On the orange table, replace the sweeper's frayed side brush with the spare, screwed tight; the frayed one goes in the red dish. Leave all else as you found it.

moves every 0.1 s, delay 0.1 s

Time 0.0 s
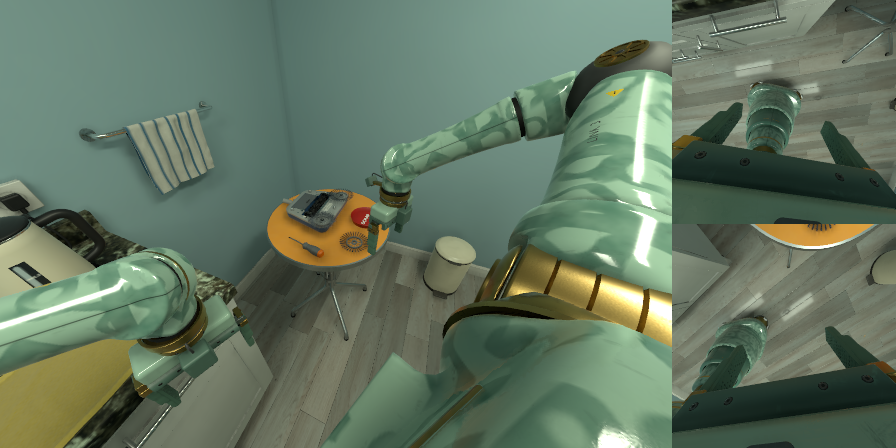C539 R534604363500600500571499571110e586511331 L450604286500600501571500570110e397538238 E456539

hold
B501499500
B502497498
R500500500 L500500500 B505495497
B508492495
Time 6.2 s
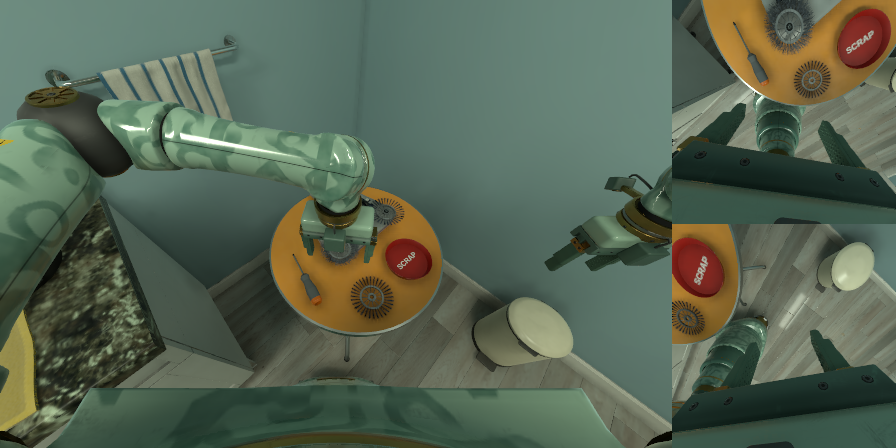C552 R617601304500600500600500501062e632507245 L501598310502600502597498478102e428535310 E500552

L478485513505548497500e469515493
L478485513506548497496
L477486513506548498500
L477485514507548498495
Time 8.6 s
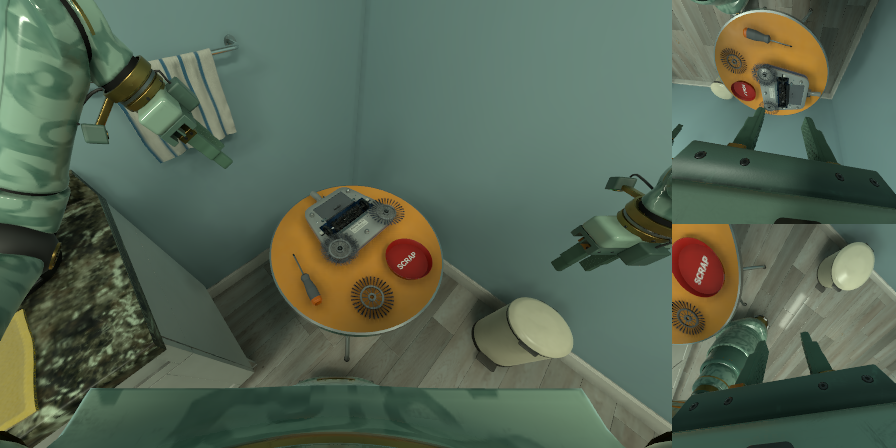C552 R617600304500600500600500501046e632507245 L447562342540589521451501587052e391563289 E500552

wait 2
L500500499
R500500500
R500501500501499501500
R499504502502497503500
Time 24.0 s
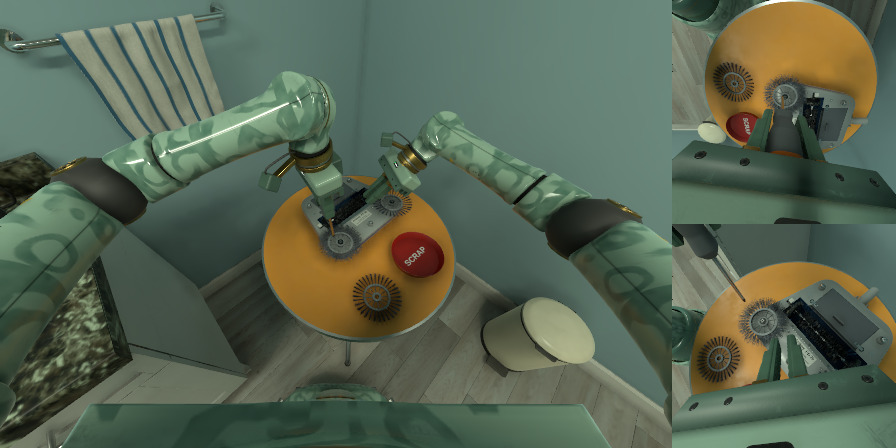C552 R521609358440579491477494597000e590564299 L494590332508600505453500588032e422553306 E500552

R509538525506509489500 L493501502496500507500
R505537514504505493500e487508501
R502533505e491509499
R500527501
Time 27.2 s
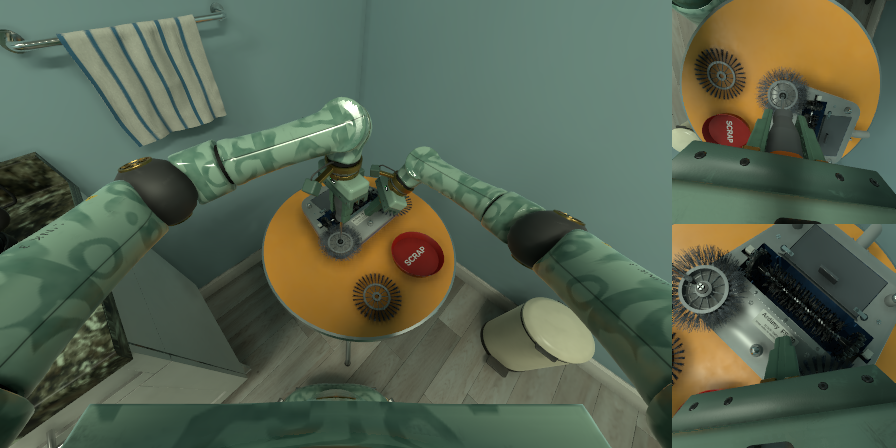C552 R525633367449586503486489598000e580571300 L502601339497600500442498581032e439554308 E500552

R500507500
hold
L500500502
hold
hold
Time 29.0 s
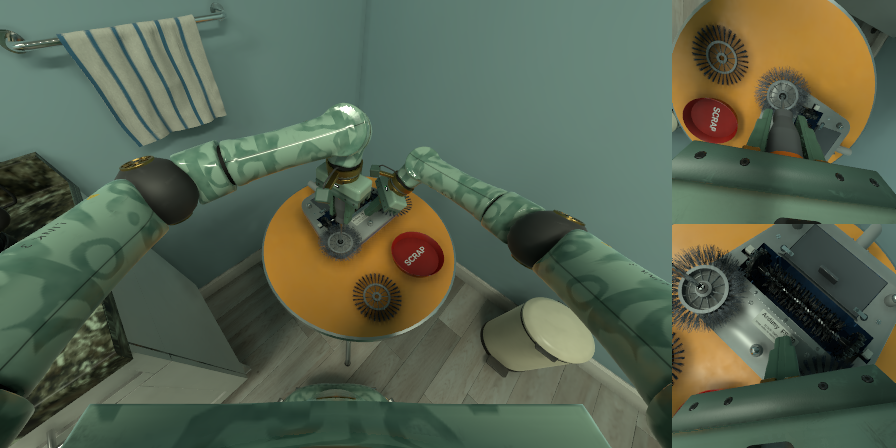C552 R525634367449586503486488598000e580571300 L503604339497600500423498563032e439554308 E500552

hold
L500502501
hold
L500502501499497500500
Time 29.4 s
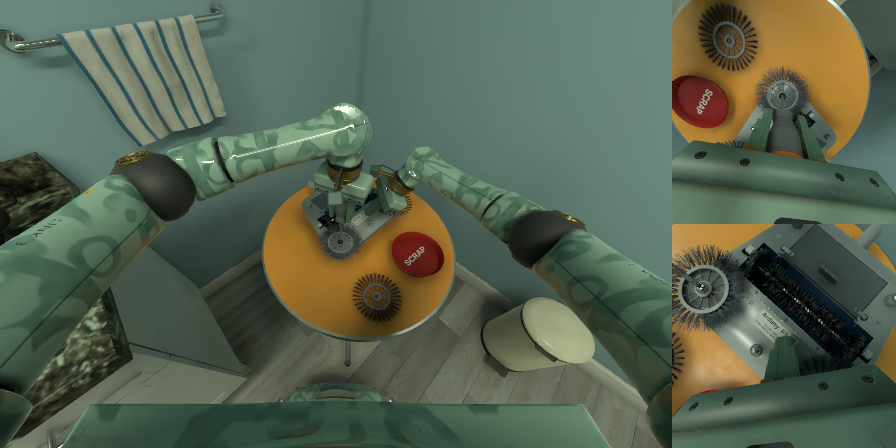C552 R525633367449586503486488598000e580571300 L503604339498600500409498541032e439552309 E500552

L501503501500482500500
L501503500500465500500
L501504500500457500500
L502504501500455500500
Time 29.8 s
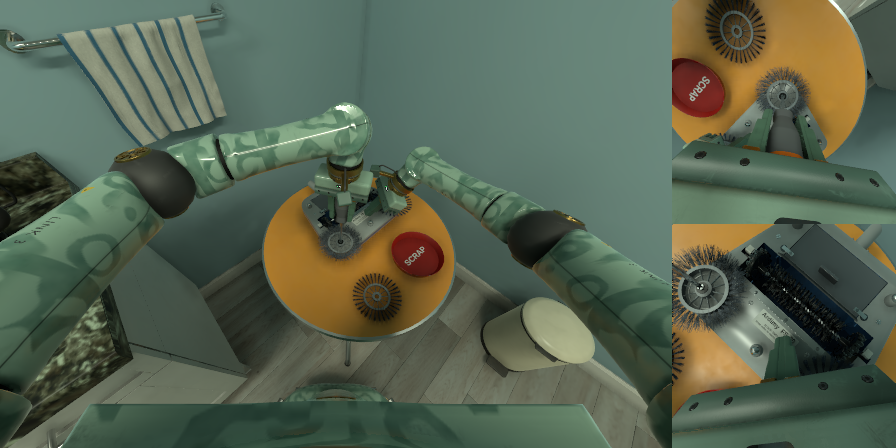C552 R525634367449586503486488598000e580571300 L503604339498600499402498518032e439551309 E500552

L502504501499454500500
L502505501500454500500
L502505501500455500500
L501504502500458500500
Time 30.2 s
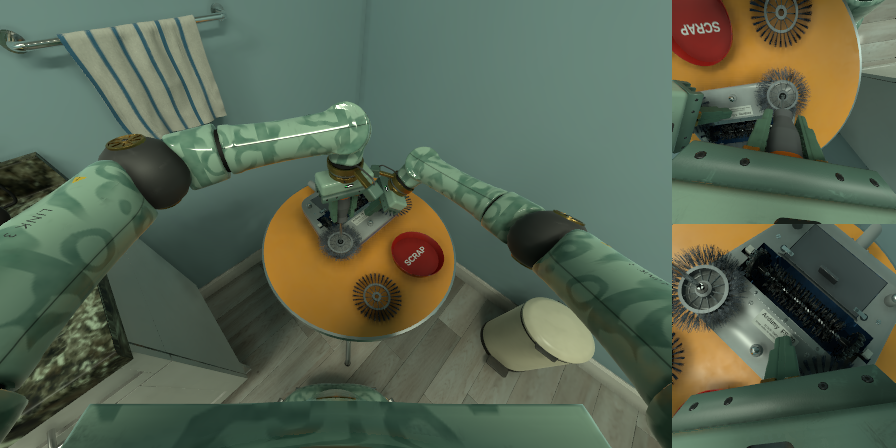C552 R525634367449586503486488598000e580571300 L504604339499600498407498463032e439547310 E500552

L501504502500472499500
hold
hold
hold
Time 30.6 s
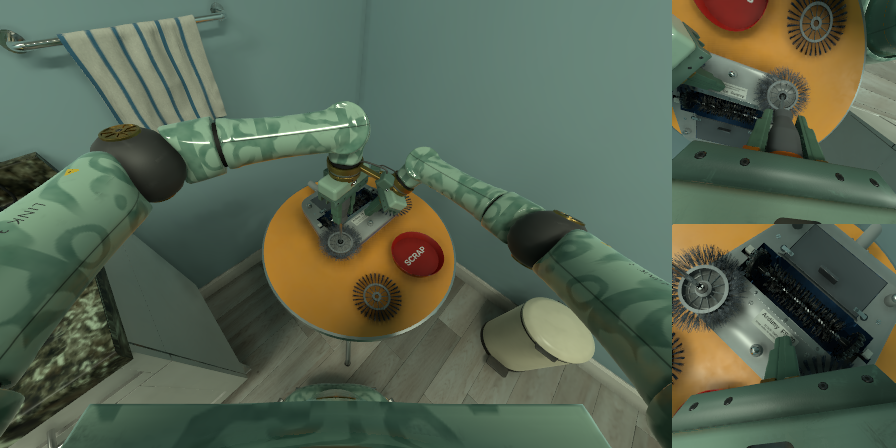C552 R525634367449586503486488598000e580571300 L504604339500600498434498425032e439544310 E500552

L501504501500488500500
L501504502500469500500
L501504502500454499500
L501504503500448499500
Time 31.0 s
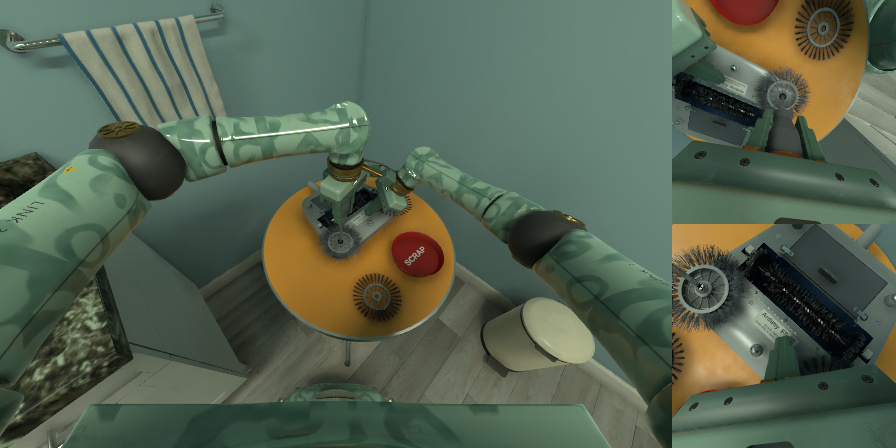C552 R525634367449586503486488598000e580571300 L504604339500600498450498413032e439543310 E500552

L500505503500447500500
L500505503500447500500
L500504503500447500500
R500508500 L499504503500447500500
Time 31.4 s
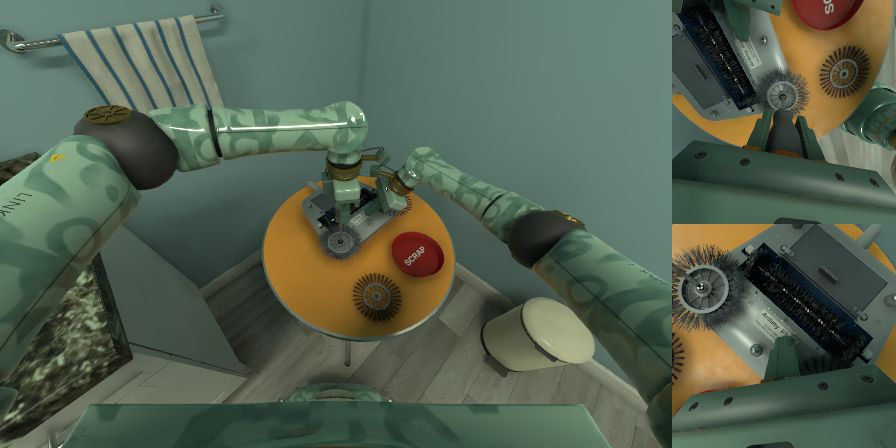C552 R525634367449586503486488598000e580571300 L505604340502600499521498402032e439538310 E500552

L499504502500458500500
L500504501500478500500
hold
hold
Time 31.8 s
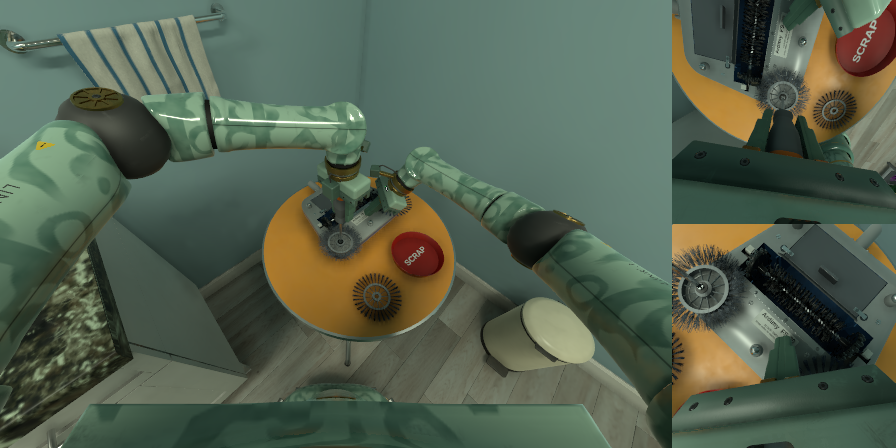C552 R525634367449586503486488598000e580571300 L504604341502600500569499428032e439534310 E500552

hold
R500507500 L500505501500490499500
L499504501500472499500
L498504501500458500500
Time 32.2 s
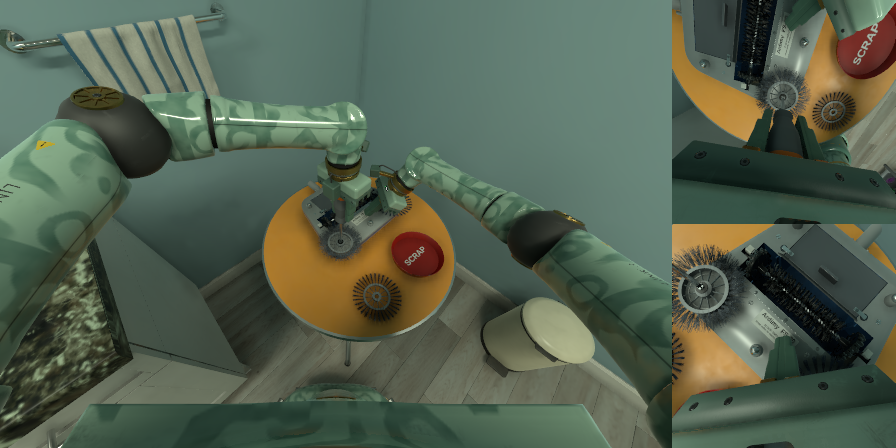C552 R525634367449586503486488598000e580571300 L504604341502600500571499430032e439534310 E500552

L498505501500452500500
L498505501500452500500
L498505501500452500500
L498505501500452500500
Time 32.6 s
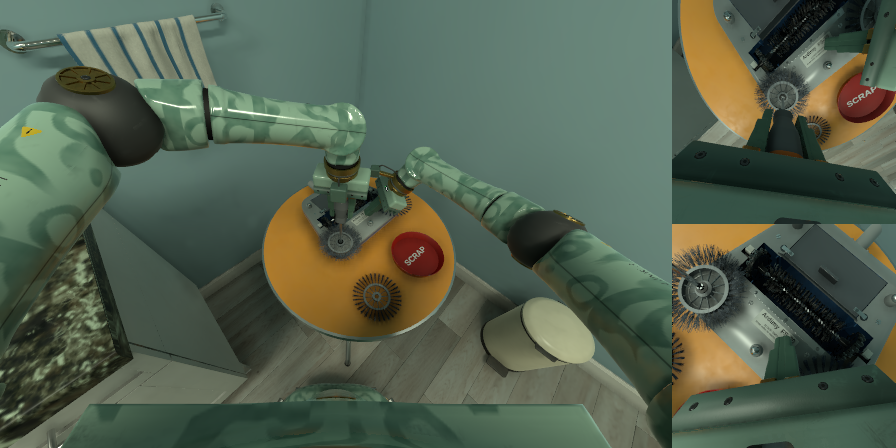C552 R525634367449586503486488598000e580571300 L504604341502600502598499480032e440529310 E500552

R500508500 L498505500500452500500
L498504500500458499500
L499505500500468500500
L500505501500480500500
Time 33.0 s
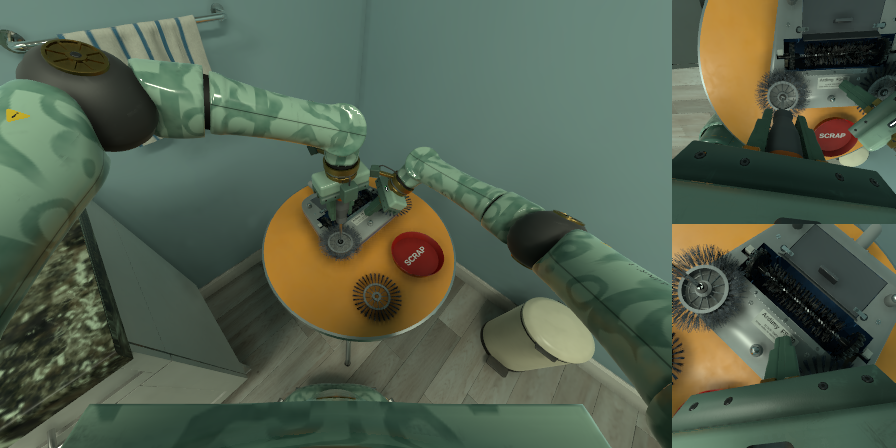C552 R525634367449586503486488598000e580571300 L503604341500600502589499545032e442524309 E500552

L500505501
hold
hold
L501496501500504500500
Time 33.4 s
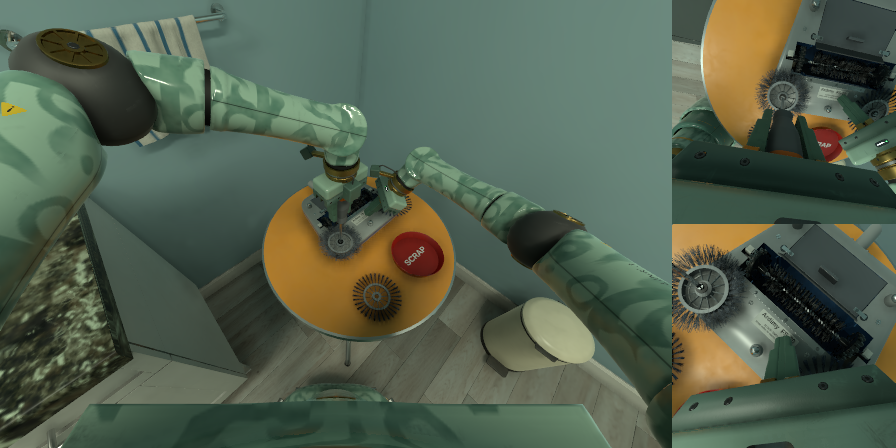C552 R525634367449586503486488598000e580571300 L502604341500600502576499565032e443523309 E500552

L501492501500512500500
L502492502500531500500
R500507500 L502498502500549499500
L502500502500557500500
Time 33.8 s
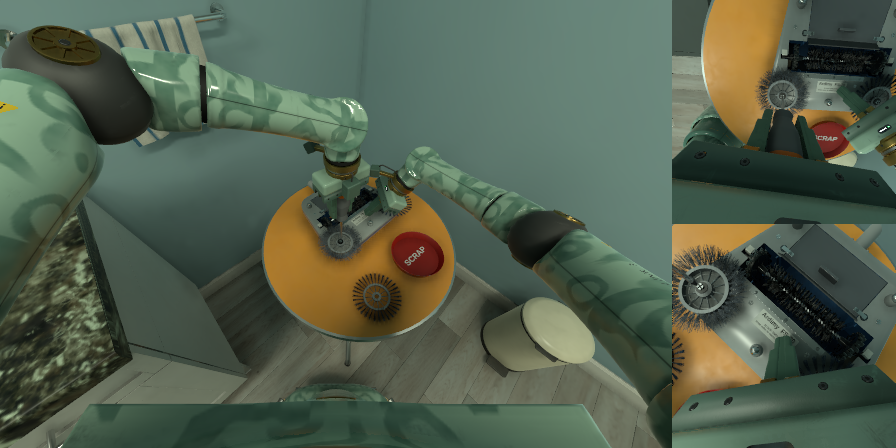C552 R525633367449586503486488598000e580571300 L503601341500600503588499547032e441523309 E500552

L502500501500559500500
L502500500500559500500
L502501499499559500500
L502501499500560500500
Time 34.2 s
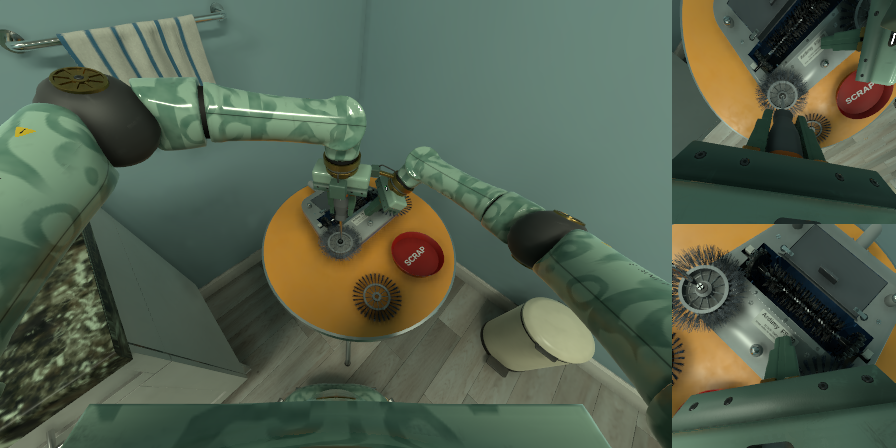C552 R525633367449586503486489598000e580571300 L504601341502600502594499467032e438531310 E500552

L501501499500560500500
L501501499500559500500
L501500498500559500500
L500500498500560500500e501511500
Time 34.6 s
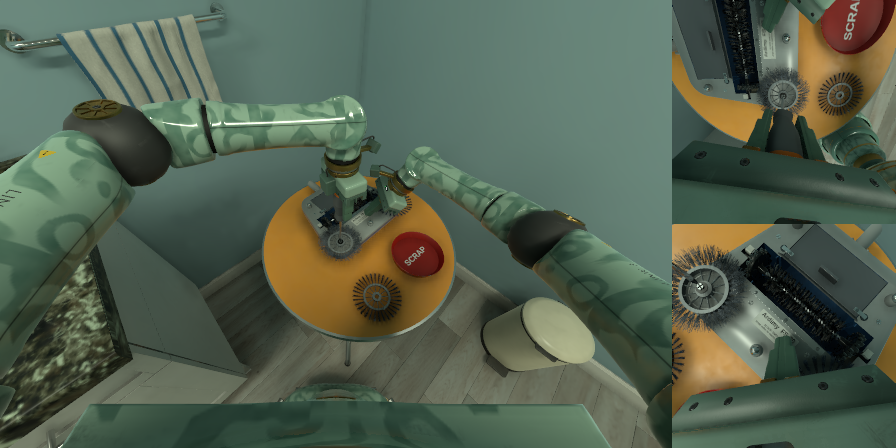C552 R525633367449586503486489598000e580571300 L504601340502600500537499407032e438538310 E500552

L499501499500560500500
L499501499499559500500
L499500499499559500500
L499500499500560499500
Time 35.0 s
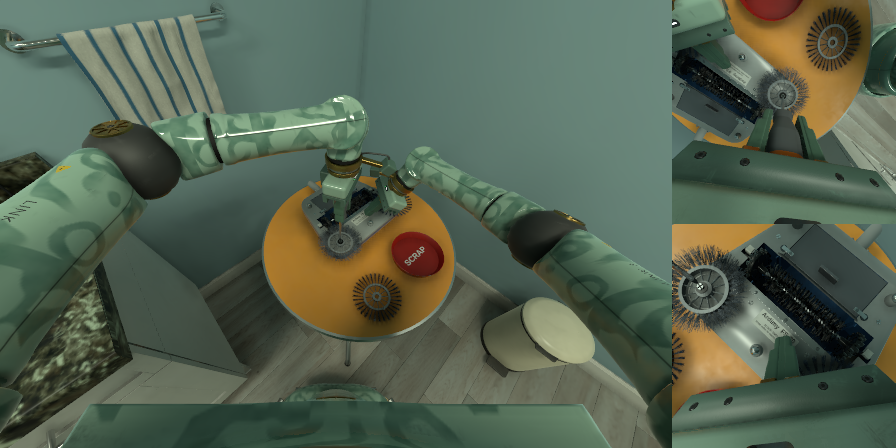C552 R525633367449586503486489598000e580571300 L504601339501600498454499411032e438544310 E500552

L498500499500560499500
L497501500500559500500
L498501501500559500500
L498500501500559500500
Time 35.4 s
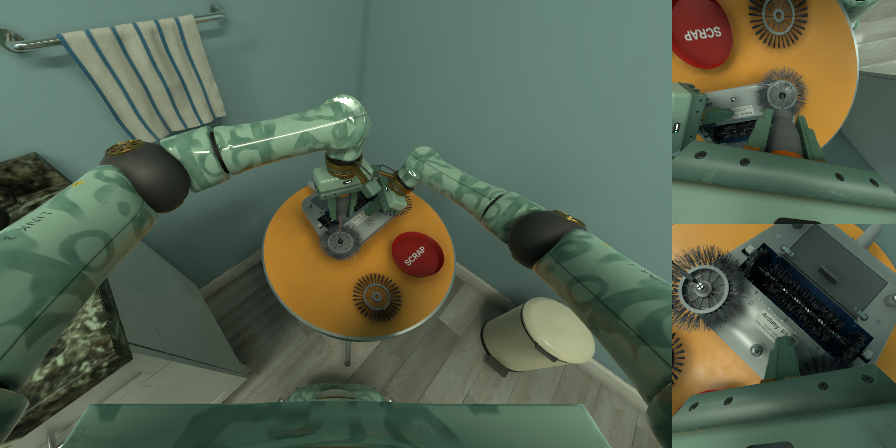C552 R525633367449586503486489598000e580571300 L503601339499600497403499476032e438549309 E500552

L498500501500560499500
L498501502500560499500
L499501502500557500500
L499500502500544500500
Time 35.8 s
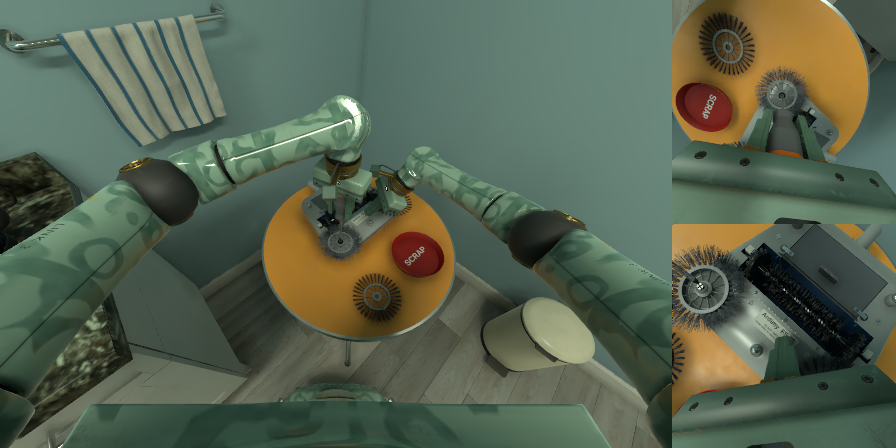C552 R525633367449586503486489598000e580571300 L502601339498600499418499558032e439555308 E500552

L500500501500529500500
L500500501500515500500
hold
hold
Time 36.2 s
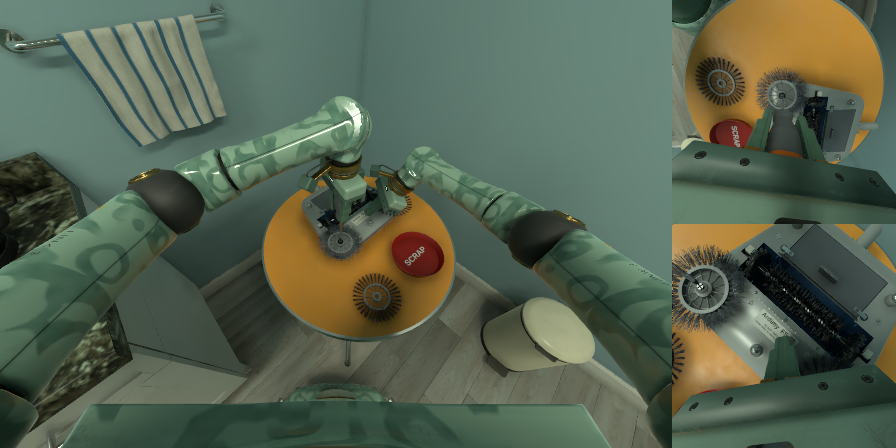C552 R525633367449586503486489598000e580571300 L502601339497600500453498588032e440558307 E500552

hold
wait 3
L499501500
L499502499
L499503499
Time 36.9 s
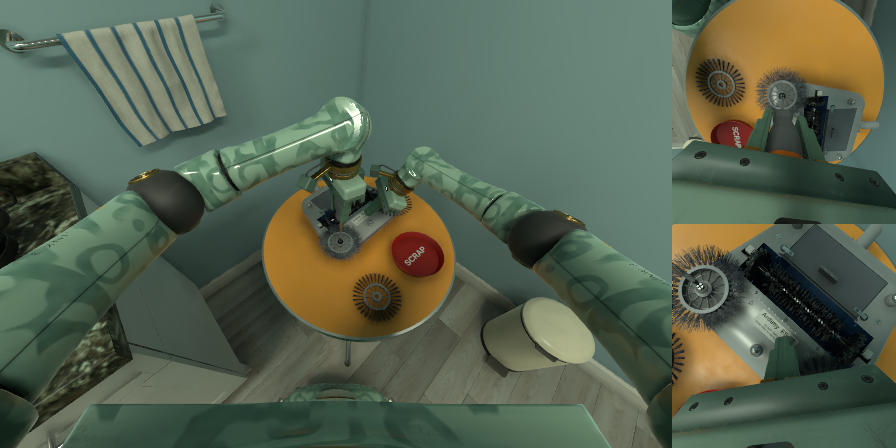C552 R525633367449586503486489598000e580571300 L502602339497600500454498589032e440558307 E500552

L500503500
L500505500
L501506500500498500500
L501505500500486500500
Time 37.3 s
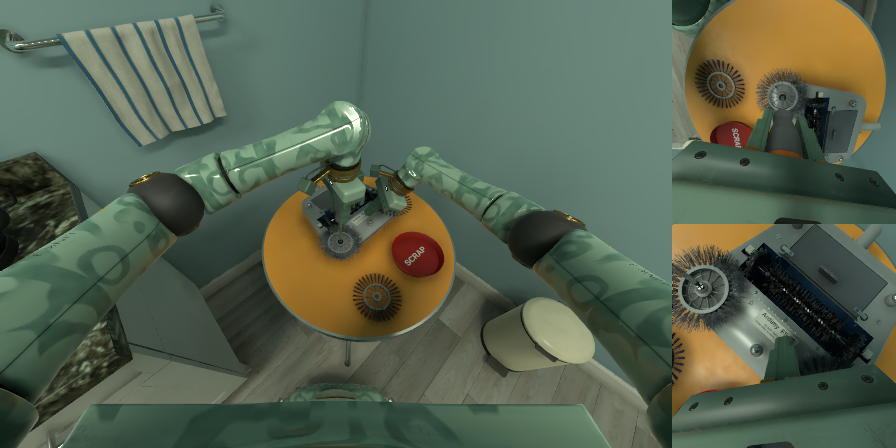C552 R525633367449586503486488598000e580571300 L502603339497600501453498588032e439559307 E500552

L501505500499472500500
L501505500499464500500
L501505500500465500500
L501505500500478500500
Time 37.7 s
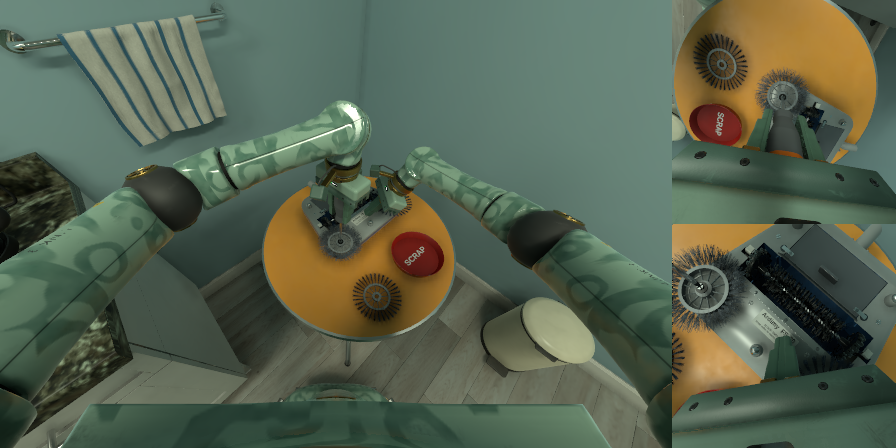C552 R525634367449586503486488598000e580571300 L502603339498600499424499565032e439557308 E500552

L500505500500491500500
hold
hold
L500505501499496500500
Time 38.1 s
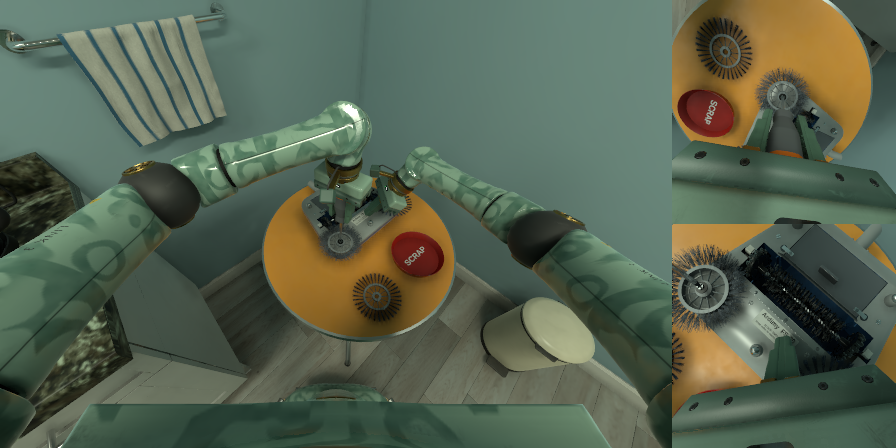C552 R525633367449586503486488598000e580571300 L503603339498600500416498554032e439556308 E500552

L501505501499482500500
L502505500500467500500
L502505500500459500500
L503505501500457500500
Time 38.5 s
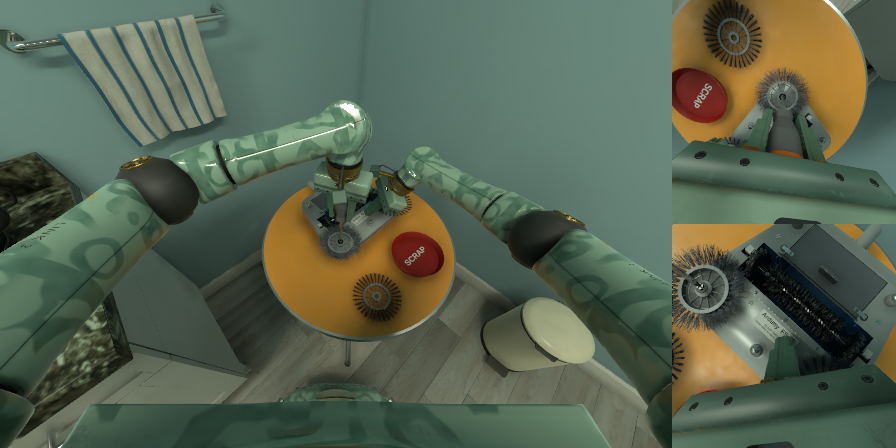C552 R525633367449586503486488598000e580571300 L503603339498600499406498534032e439554308 E500552

L503505501500456500500
L503505501500456500500
L502505502500456499500
L502504502500456499500
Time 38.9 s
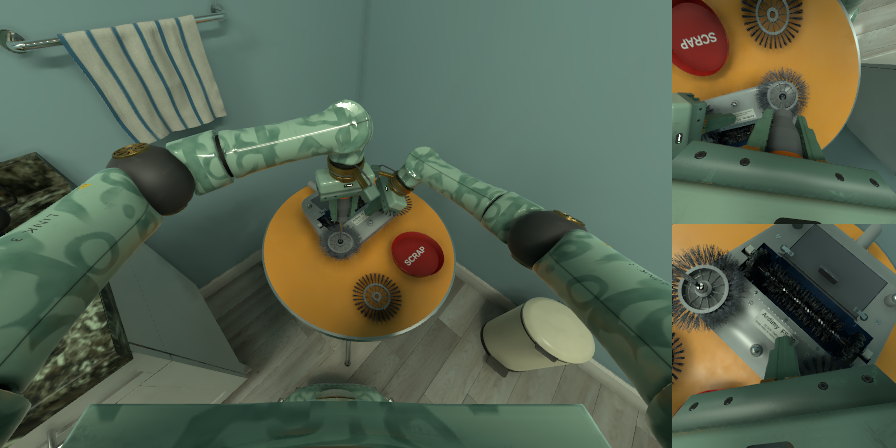C552 R525633367449586503486488598000e580571300 L504603339499600498406498467032e439550309 E500552

L502505503500456499500
L502505503500457500500
L502505503500457500500
L501505503501456500500
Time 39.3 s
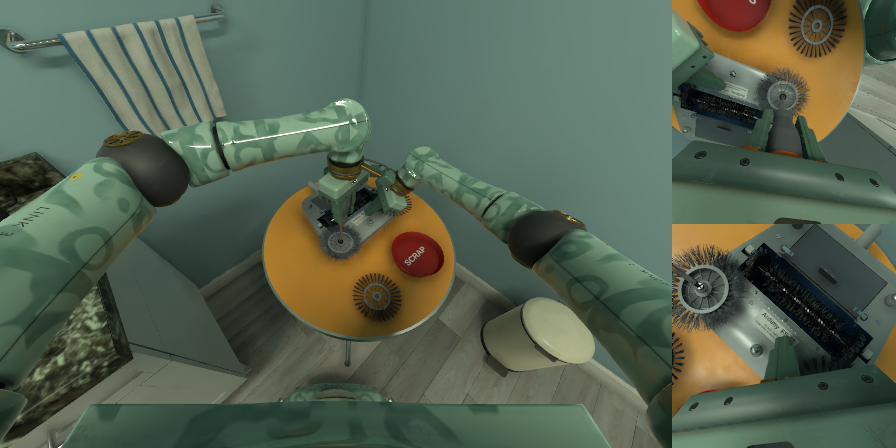C552 R525633367449586503486488598000e580571300 L505603339500600497442498419032e439546310 E500552

L500505503501456499500
L500505504501456499500
R500508500 L500505504500456500500
L500505504500456500500
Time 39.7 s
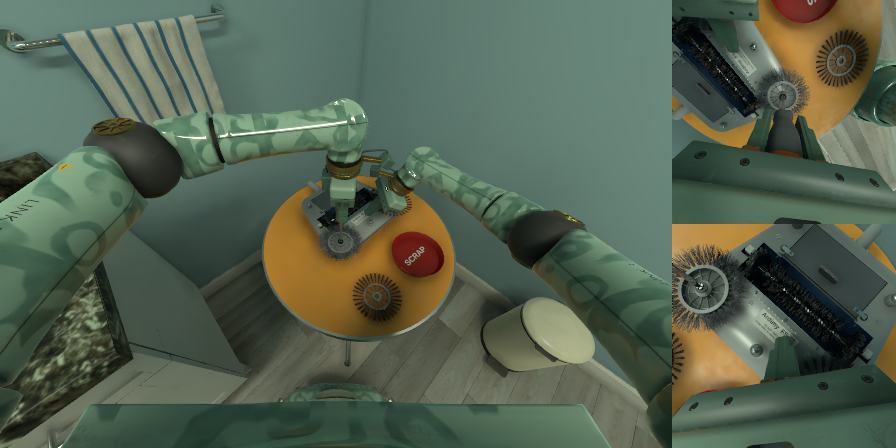C552 R525633367449586503486488598000e580571300 L505603340502600498499498400032e439542310 E500552

L499505503501456500500
L498505503501457500500
L498505503501457500500
L498505503500456500500
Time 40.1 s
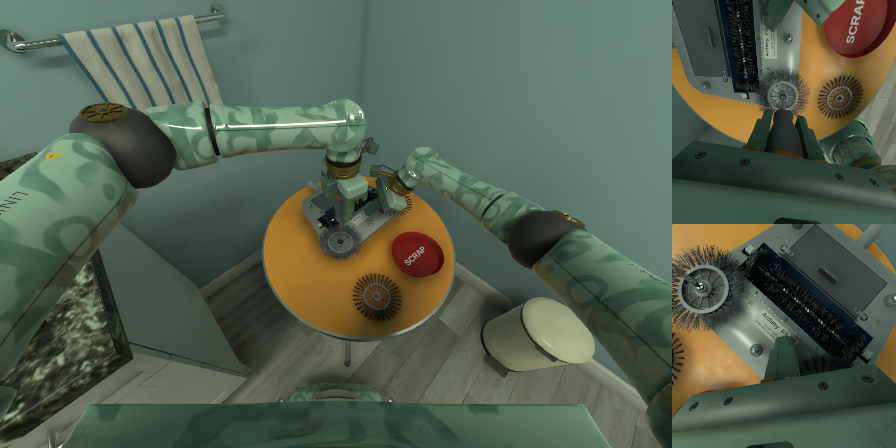C552 R525633367449586503486488598000e580571300 L504603341502600500550498414032e438538310 E500552

L498505503500456500500
L498505502501456500500
L498505501501456501500
L497505501501456500500
